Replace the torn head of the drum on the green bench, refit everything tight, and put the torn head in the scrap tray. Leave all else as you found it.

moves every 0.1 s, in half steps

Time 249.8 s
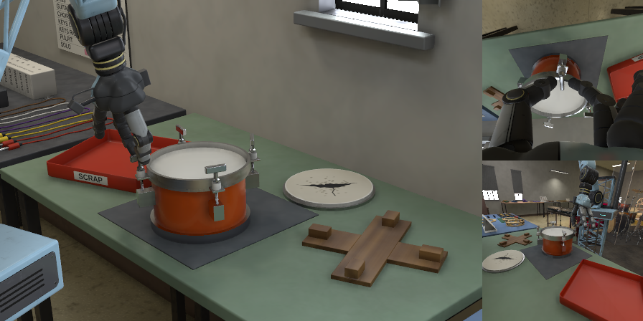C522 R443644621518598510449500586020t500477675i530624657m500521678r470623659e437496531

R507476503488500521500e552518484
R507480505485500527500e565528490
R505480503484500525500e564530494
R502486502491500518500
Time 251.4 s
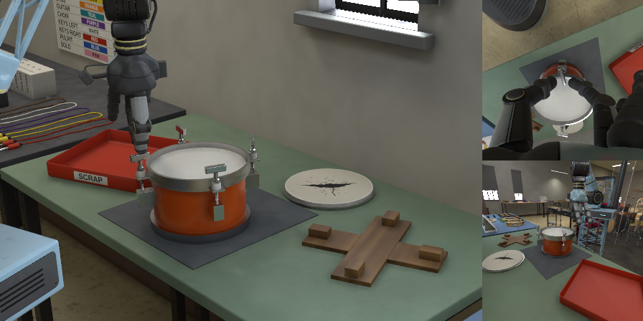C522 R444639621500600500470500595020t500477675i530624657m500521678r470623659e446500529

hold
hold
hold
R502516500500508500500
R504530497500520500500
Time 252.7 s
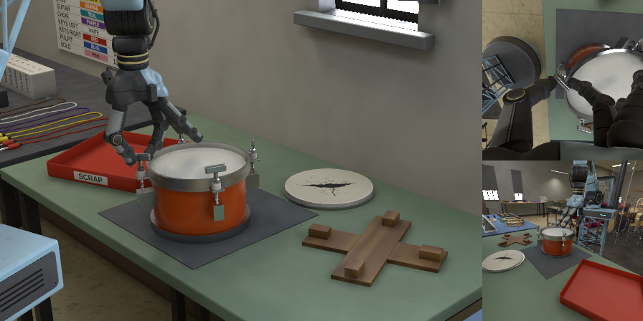C522 R445646621499600500575501566019t500478675i530623658m500520677r470622660e435497537

R500490500500542498500i500492506r500492507e484494499
R498478500500470500500t500505499i500492506m500494498r500491507
R502470498500418500500t500501501i500492506m500499501r500493505
R502468498500402500500t500499501i500492505m500501501r500497502
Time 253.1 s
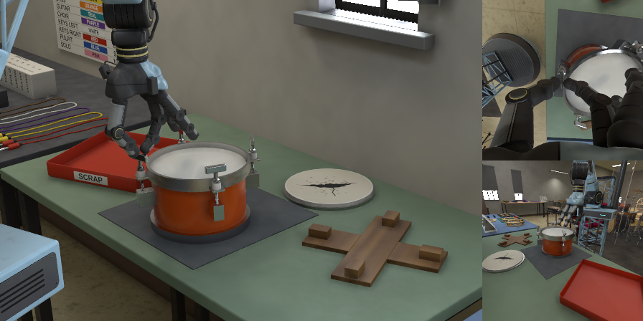C522 R445643621500600500573500569004t500484674i530614665m500512675r470612667e434496535

R498472500500400500500t500493502i500510492m500509503r500512490
R500484500500400500500e537508479
R502494500500400500500r500510492
R500500500498398500500i500504497r500505495
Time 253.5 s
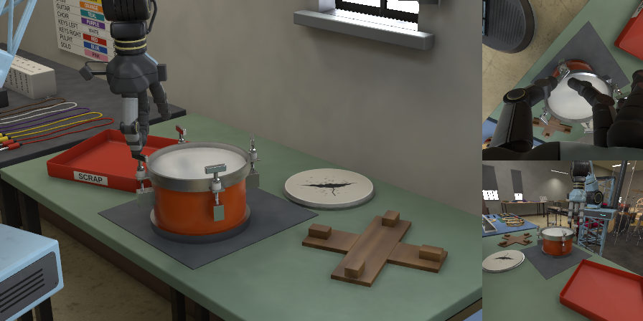C522 R445639621500600500502500600019t500478675i530624657m500520678r470623659e440497530

R500500500498398500500i500502499
R500502500498396500500e552522486
R502500500500396500500
R502500500500394500500
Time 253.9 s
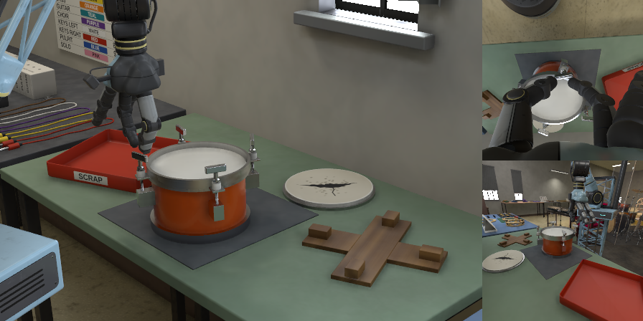C522 R445639621500600500435500576020t500477676i530625657m500520678r470624657e450501528

R500500500500394500500e560530485
R500502500498394500500
R500502500498394500500
R500500500500394500500
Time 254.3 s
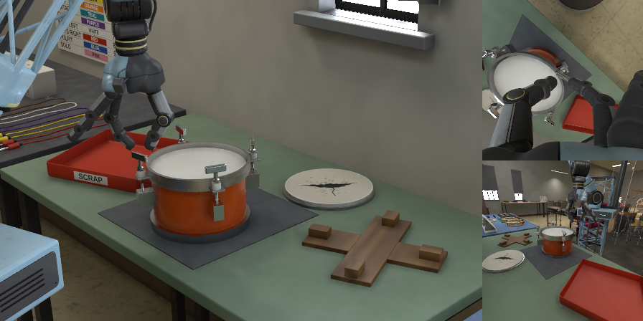C522 R445639621500600500401500512020t500477676i530625657m500520678r470624657e462508525

R498500500500394500500e566548484
R500506500500394500500
R500522502498392500500
R500532500498416500500
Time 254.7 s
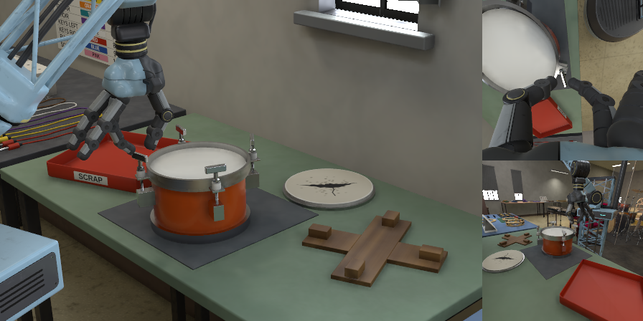C522 R445641621500600500414500449020t500477676i530625657m500520678r470624657e475518523

R500536500500490500500
R500526500500560500500e477482517
R498512500500598500500e454462517
R498504500500604500500e448456514
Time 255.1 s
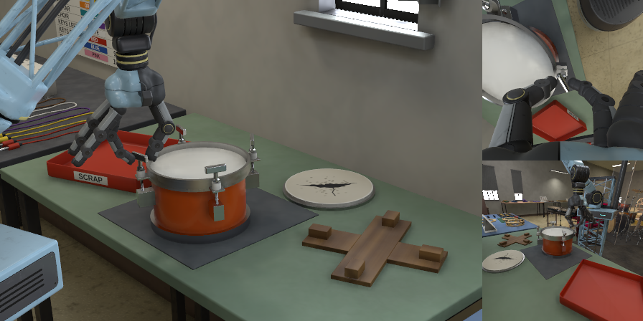C522 R445646621500600500403500477020t500477676i530625657m500520678r470624657e473518526

R500500498502604500500
R500500498502604500500
R500500500500604500500
R500498500500606500500e446468516
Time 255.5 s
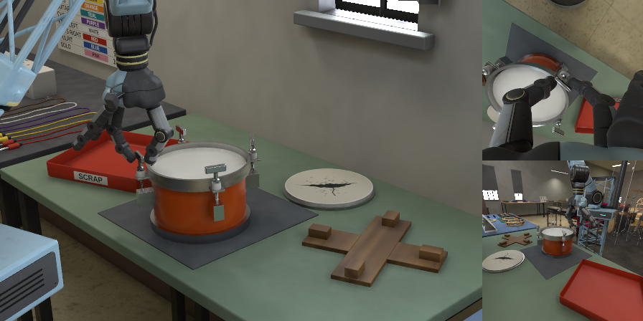C522 R445647621500600500412500547021t500477676i530625657m500521678r470624657e461509529

R500498500500606500500
R500500500500608500500
R500500500500608500500
R500500500500608500500
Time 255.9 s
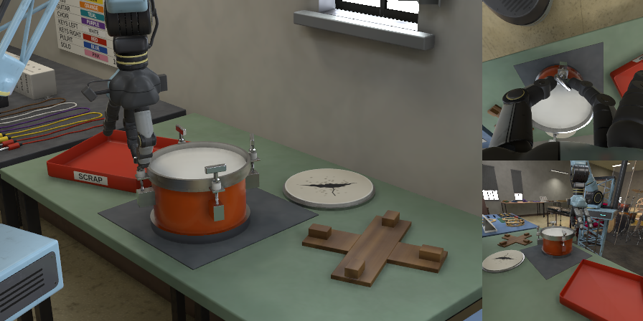C522 R444647621500600499468500595021t500477676i530625657m500522678r470624657e450503533

R502498498502606500500m500498499e452480513
R502498500502606500500
R500500500500604500500
R498500500500604500500
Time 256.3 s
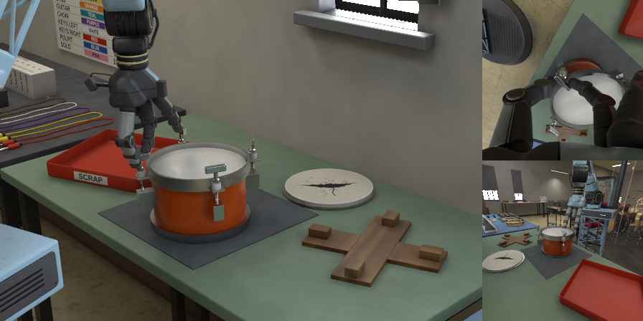C522 R445647621500600500532500595021t500477676i530625657m500521678r470624657e440499535

R500500500500602500500
R500494498500568500500
R500482500500494500500e500496488
R500472500500430500500e520498474
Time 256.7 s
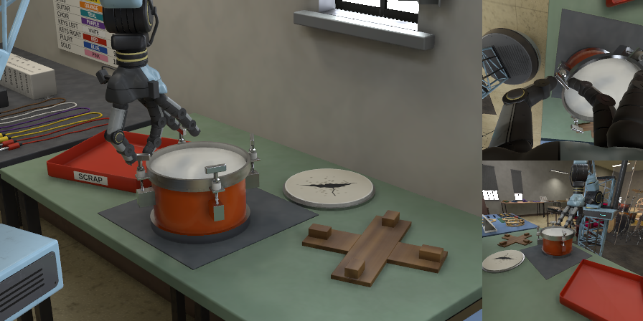C522 R444645621500600500567500574020t500477676i530625657m500521678r470624657e435497537

R502468498500404500500m500499500e529500468
R500470500500402500500m500500501e529502470
R500480500500400500500e534508475
R502492500500398500500m500501500e539512483
